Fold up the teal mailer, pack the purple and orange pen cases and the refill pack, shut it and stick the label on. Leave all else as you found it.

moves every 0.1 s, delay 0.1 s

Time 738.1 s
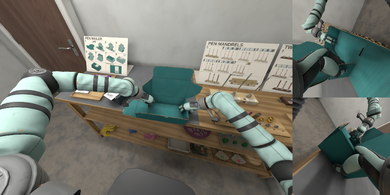C548 R554628332492597523403487520005t522529603i518546604m504547604e608598255 L502620344509592539403500523000t513469604i518460605m504459605e413551314

R503516506505500501500
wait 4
R503517505 Lt504474488i497519489
hold
hold
R503513501506498503500
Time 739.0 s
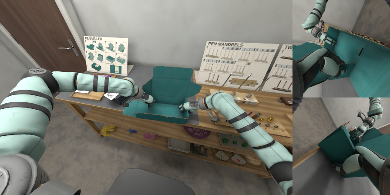C548 R555628334493596527403487519005t524529603i518546604m504548604e608598255 L502620344509592539403500523000t513469604i518460605m504459605e413551314

R503509498509497503500
R503507497512496502500
R503505496515496501500
R503504496516496500500i499494498
R502503496517496500500
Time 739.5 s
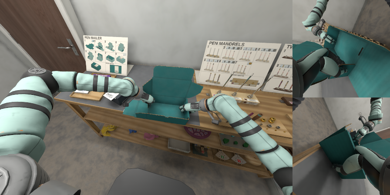C548 R555627331493593536402487515005t521527604i518545603m504546603e609600249 L502620343509592538403500523000t513469604i518460605m504458605e413551312

R501504497516496500500
R502505498515496500500
R502506498
hold
hold
